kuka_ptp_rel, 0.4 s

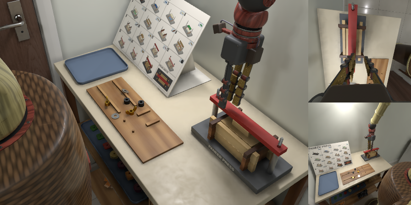R joints -2 26 38 81 -3 40 80, 591 6 177, -11 -4 -99, -96 -25 11, 30. Torso joints 404. Camera 140 -510 732, 32 69 -66, 91 -42 0

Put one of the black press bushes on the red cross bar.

PTP_REL {A1 -7.91, A2 -3.88, A3 4.93, A4 6.81, A5 -0.14, A6 -9.50, A7 -0.57}
